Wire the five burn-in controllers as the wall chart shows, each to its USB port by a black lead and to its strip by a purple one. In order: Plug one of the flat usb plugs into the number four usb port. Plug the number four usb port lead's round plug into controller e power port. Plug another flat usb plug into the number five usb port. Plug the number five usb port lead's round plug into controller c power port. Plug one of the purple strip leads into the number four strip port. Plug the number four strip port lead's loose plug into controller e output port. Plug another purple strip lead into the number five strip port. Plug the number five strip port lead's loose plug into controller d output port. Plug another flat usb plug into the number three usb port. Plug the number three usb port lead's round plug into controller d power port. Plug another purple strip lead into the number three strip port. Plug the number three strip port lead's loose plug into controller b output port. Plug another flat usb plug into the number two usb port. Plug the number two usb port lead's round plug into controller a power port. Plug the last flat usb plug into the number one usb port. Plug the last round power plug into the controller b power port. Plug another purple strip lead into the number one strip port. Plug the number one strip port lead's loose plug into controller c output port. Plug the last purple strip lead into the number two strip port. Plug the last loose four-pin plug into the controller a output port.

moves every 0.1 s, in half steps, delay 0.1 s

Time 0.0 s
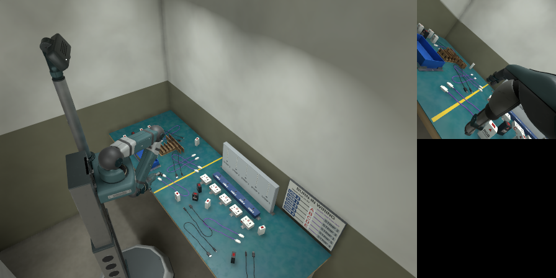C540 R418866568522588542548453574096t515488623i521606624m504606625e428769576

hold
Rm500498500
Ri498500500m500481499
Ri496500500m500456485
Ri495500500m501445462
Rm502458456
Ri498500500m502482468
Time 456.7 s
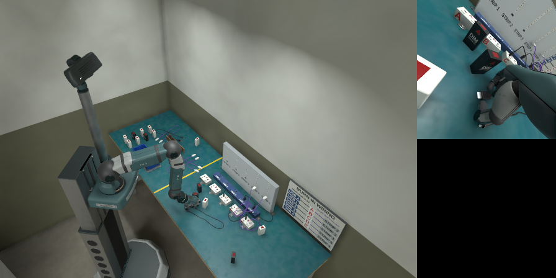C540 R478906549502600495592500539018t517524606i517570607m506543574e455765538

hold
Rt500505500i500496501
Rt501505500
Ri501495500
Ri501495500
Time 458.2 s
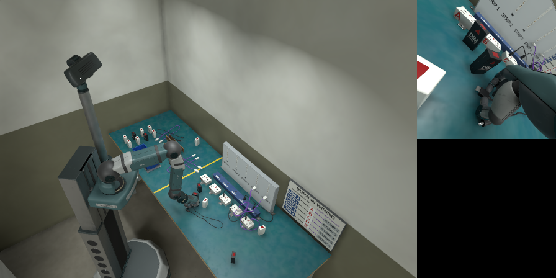C540 R479906549502600495592500539005t518532606i518560606m506543571e455766538

Rt500504499m500500497
Rm500500497
Rm500500497
hold
R500500500t500505498i501494498m500500497
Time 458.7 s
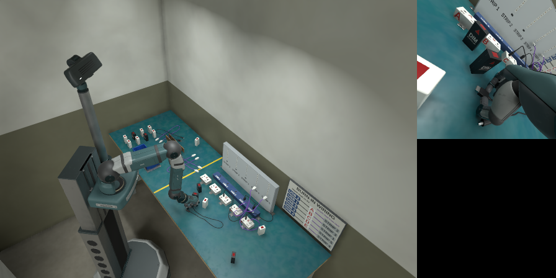C540 R479906549502600495592500539004t518533606i519560607m506543566e455765538

R500494500
R500484500
R500476500m500501499
R500474498
R500472498
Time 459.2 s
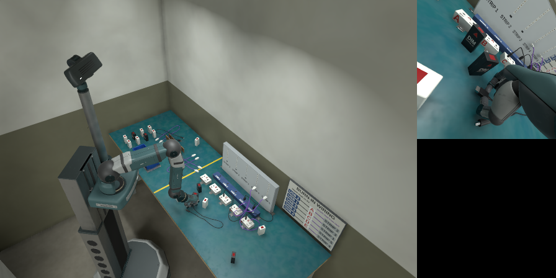C540 R478903549502600495592500539004t518533606i519560608m507544563e454761538

R500478500
R500488500
hold
hold
hold
hold
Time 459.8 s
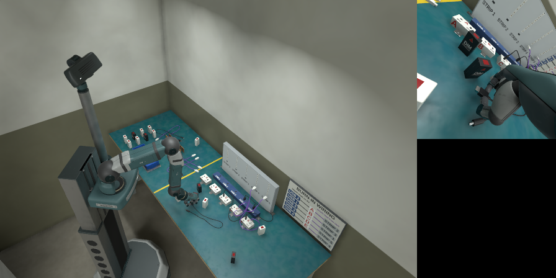C540 R478899549502600495592500539004t518533606i519560608m506544563e454758537

R500480500
R500458500
R502428500
R500406500
R500394500
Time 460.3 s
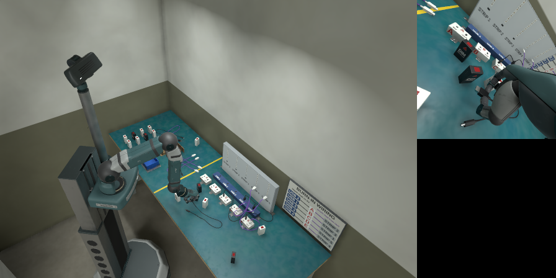C540 R479885549503600495592500539004t518533606i519560608m506544563e449745536

R500398500498500502500
R499418496493494505500
R499444494489488506500
R499472492482482509500
R500492488480476513500t500504498i501493496m500501500
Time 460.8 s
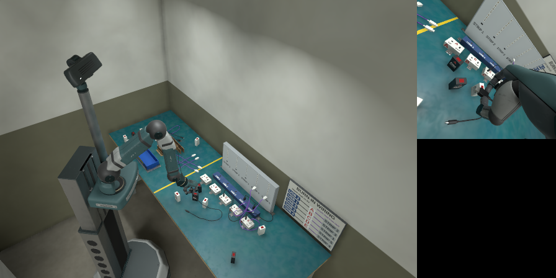C540 R478867548499599488589506546004t518533606i519560608m506544563e438726532

R500500488478474513500
R500500488480474513500
R498500488479472515500
R498500488481472515500
R496500487482472513500
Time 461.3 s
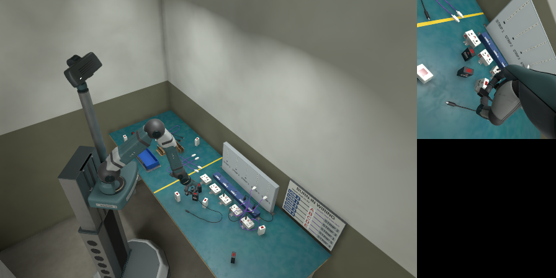C540 R477867544492594468573527563004t518533606i519559608m506545563e437725531

R496500485484470514500
R496502485483470515500
R498502488485470516500
R496500487485470516500
R496500487487470516500
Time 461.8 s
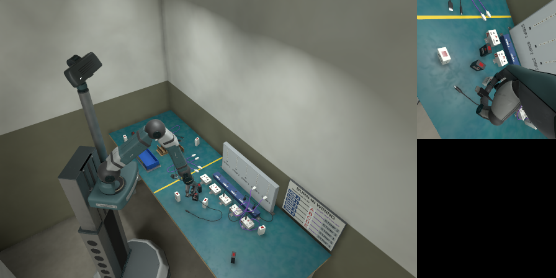C540 R476867540491588453549545575004t518533606i519559608m506545563e438726531

R496502485489470516500
R494502485489470516500
R496500487491470517500
R496500487491470517500
R494500485493470519500
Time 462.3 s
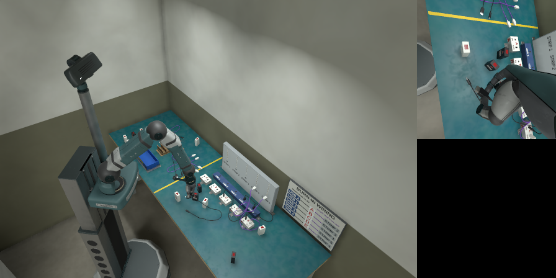C540 R475867536493582443519558579004t518533606i519559608m506545563e440728531

R494500485493470519500
R494500485495470519500
R494500485497470520500
R494502487497468520500
R494502487499470520500
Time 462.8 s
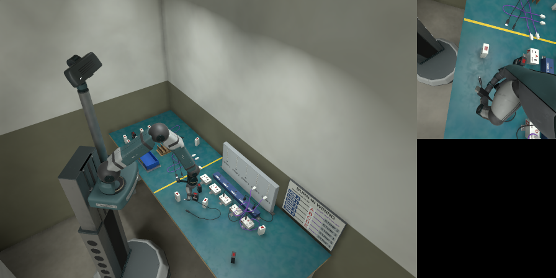C540 R474867532497578437486562578004t518533606i519559608m506545563e443731530

R494500487499470520500
R492500485501470520500
R492500485503470521500
R494498487503472521500
R494500487505472521500
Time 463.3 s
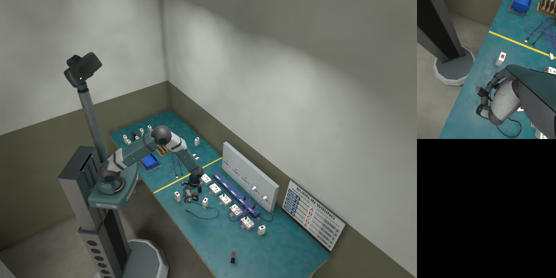C540 R472867528499578438455555570004t518533606i519559608m506545563e445735529

R492500487505472521500
R492500487506472523500
R494498487508472524500
R494498485508474524500
R492498485510474524500
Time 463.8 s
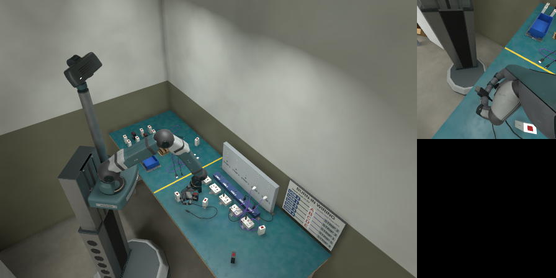C540 R471867524498582443428539558004t518533606i519559608m506545563e448739528

R492500485512474524500
R494500487513476522500
R494500487513478522500t500503499
R494500487514478523500
R494502487516478523500
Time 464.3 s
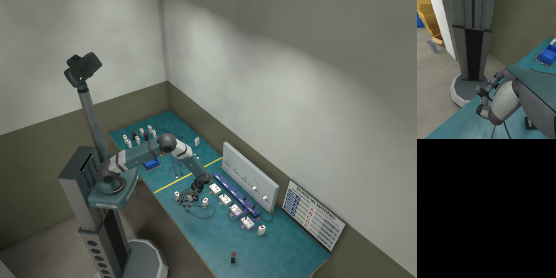C540 R469867520493587452413518545005t518533606i519559608m506545563e451743526

R494506487514480523500
R495524491512486516500
R497542495507492509500
R498558500
R500566500
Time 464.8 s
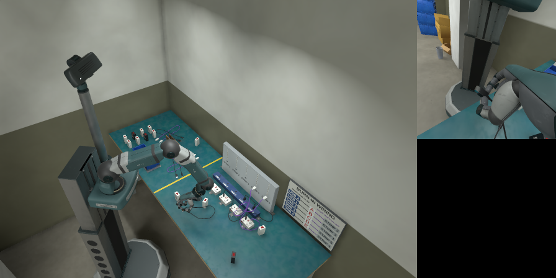C540 R467875518485590460406500534005t518533606i519559608m506545563e456755524

R500570500
R500570500
R500570500
R500568500
R500564500
